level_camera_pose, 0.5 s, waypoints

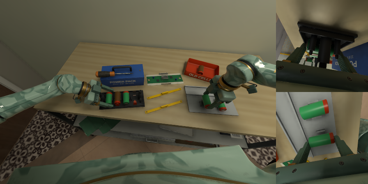R 347 463 251, 0 100 1, -9 1 -100, 68. L -144 491 279, 73 68 7, -7 -3 100, 82. Base. Camera 522, 0 84 54, 100 0 0
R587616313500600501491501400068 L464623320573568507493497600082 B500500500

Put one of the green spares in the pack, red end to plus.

R564604316500600500495500400058 L464627319571571506493499600082
